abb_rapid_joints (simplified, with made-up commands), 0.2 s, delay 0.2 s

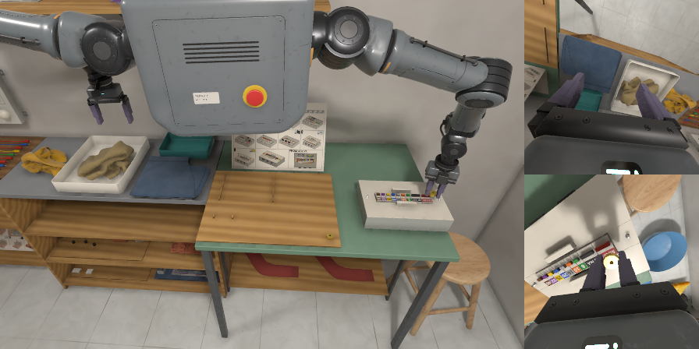R joints -37 74 -8 70 -42 2 -90, 166 -685 114, 0 0 -100, -40 -92 0, 26. L joints -12 102 -5 128 -69 -1 129, 310 436 378, 0 0 -100, 0 100 0, 94. Torso joints 741. Base. Camera -668 -65 926, 77 0 -64, -2 -100 -3
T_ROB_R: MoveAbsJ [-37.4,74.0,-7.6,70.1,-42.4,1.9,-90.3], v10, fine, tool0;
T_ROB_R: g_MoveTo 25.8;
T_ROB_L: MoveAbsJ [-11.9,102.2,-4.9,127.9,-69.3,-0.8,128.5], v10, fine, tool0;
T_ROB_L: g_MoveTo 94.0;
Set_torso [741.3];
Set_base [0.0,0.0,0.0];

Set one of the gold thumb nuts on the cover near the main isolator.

T_ROB_R: MoveAbsJ [-15.7,69.6,-21.6,51.2,-47.7,6.2,-118.9], v500, fine, tool0;
T_ROB_R: g_MoveTo 0.1;
T_ROB_L: MoveAbsJ [-12.3,102.1,-4.7,127.8,-69.2,-0.9,128.5], v10, fine, tool0;
Set_torso [742.3];
